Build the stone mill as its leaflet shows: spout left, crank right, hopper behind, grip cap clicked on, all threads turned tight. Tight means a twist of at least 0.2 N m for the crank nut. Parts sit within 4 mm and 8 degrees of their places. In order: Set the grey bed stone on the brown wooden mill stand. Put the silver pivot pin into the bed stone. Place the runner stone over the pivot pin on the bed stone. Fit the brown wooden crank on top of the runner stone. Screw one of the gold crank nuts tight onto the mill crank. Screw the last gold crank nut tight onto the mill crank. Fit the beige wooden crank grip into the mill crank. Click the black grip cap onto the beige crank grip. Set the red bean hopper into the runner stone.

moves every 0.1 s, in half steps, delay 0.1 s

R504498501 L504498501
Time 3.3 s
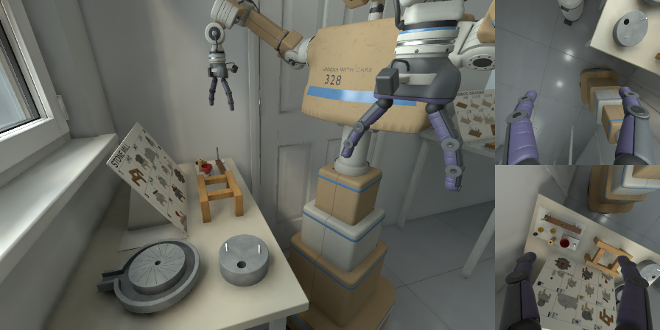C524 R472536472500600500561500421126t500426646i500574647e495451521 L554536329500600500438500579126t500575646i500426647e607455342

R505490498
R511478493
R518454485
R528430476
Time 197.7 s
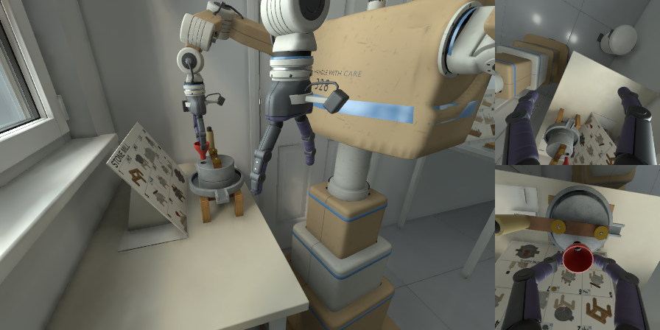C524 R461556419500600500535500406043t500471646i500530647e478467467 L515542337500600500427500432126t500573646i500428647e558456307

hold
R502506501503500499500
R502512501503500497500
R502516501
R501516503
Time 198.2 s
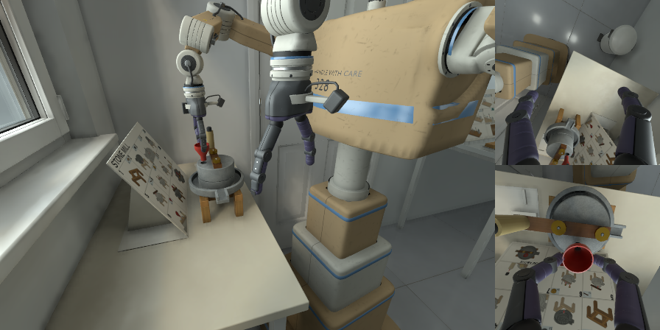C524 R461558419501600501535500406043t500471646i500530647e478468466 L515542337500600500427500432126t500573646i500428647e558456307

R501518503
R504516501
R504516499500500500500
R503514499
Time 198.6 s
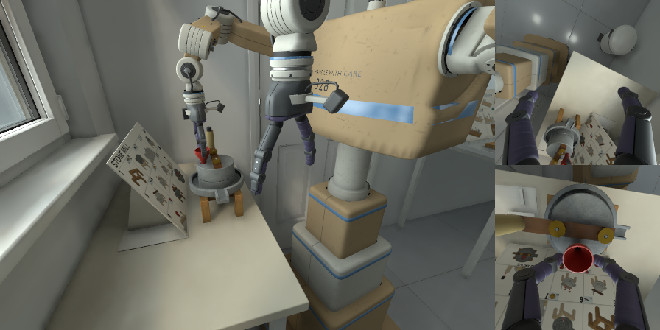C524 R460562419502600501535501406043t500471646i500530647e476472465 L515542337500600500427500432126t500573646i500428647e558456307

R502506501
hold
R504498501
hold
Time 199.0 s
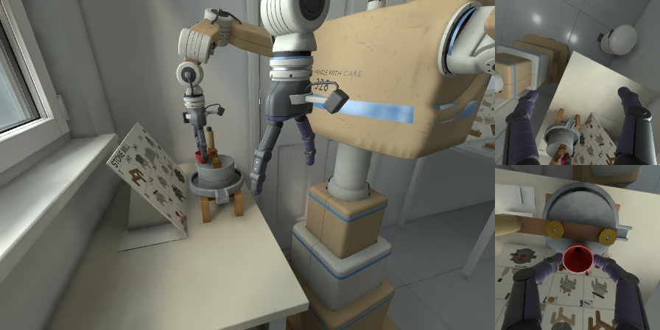C524 R460564419502600501535501406043t500471646i500530646e476472465 L515542337500600500427500432126t500573646i500428647e558456307

Rt500505499i500493499
Rt500502500i500498500
Rt500499500i500501500
Rt500497500i500503500
Rt500495500i500505500
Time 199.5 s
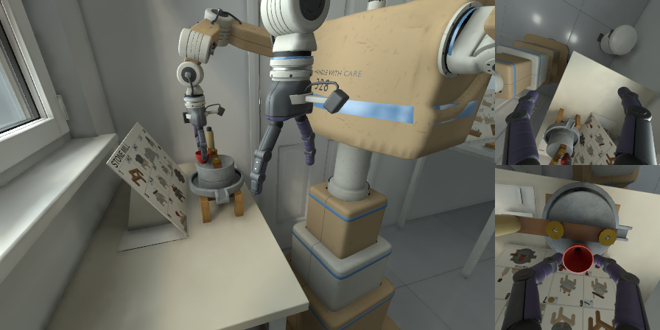C524 R460564419502600501535501406045t500470646i500532647e476472465 L515542337500600500427500432126t500573646i500428647e558456307

Rt500489500i500510500
Rt500492500i500506500
hold
R502496501
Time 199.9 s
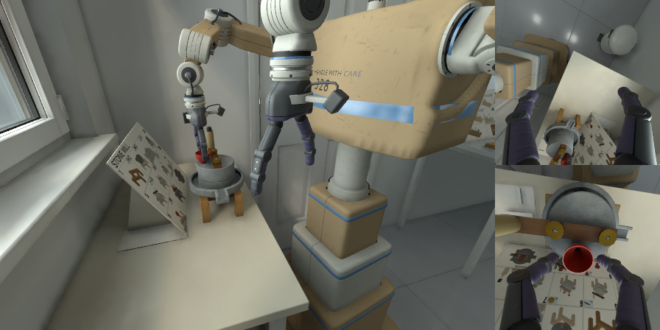C524 R460564419502600501535501406062t500460646i500539647e476472465 L515542337500600500427500432126t500573646i500428647e558456307

R502488501
R502474501
R504454501
R504438501
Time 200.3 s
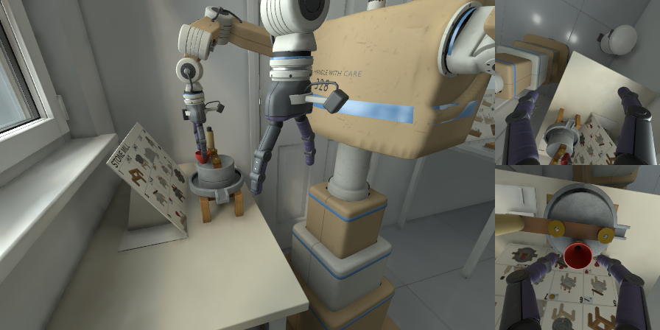C524 R460561419502600501535500406062t500460646i500539647e477471465 L515542337500600500427500432126t500573646i500428647e558456307

R504428501
R502432501e522452493
R502448501e521458488
R504468501e515474488
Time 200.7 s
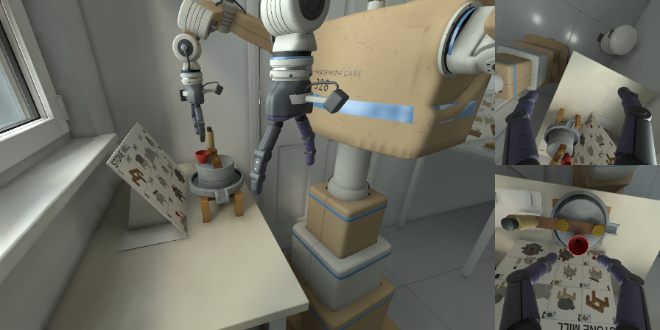C524 R460547419501600501535500406063t500460646i500539647e480462467 L515542337500600500427500432126t500573646i500428647e558456307

R504484501
hold
hold
hold
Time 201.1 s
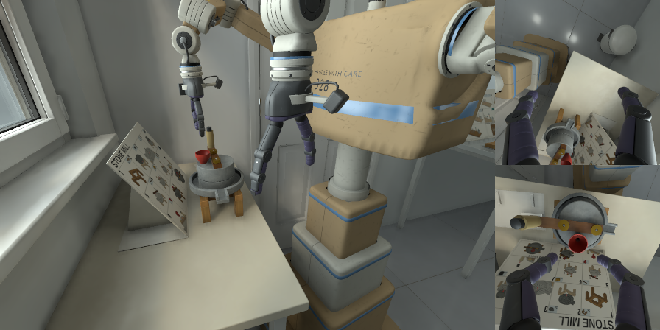C524 R460544419502600501535500406063t500460646i500539647e482458466 L515542337500600500427500432126t500573646i500428647e558456307

hold
hold
hold
hold
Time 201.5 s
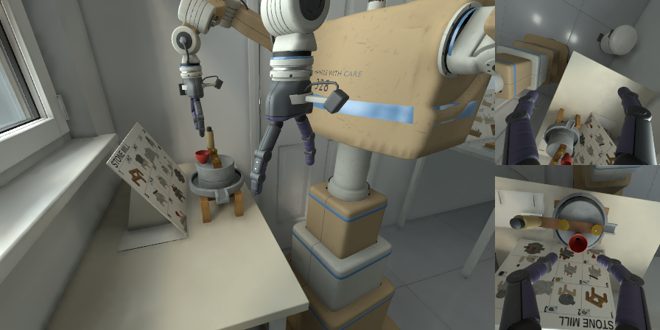C524 R460544419502600501535500406063t500460646i500539647e482458466 L515542337500600500427500432126t500573646i500428647e558456307

hold
hold
hold
hold
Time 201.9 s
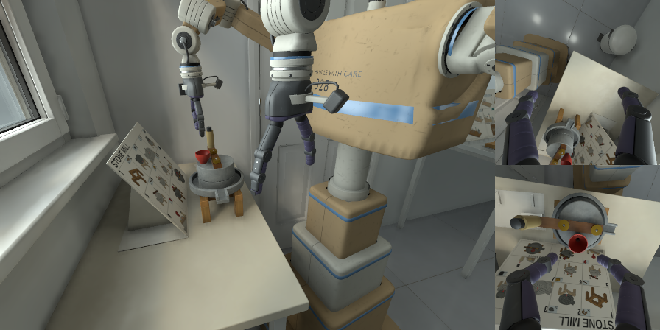C524 R460544419502600501535500406063t500460646i500539647e482458466 L515542337500600500427500432126t500573646i500428647e558456307

done
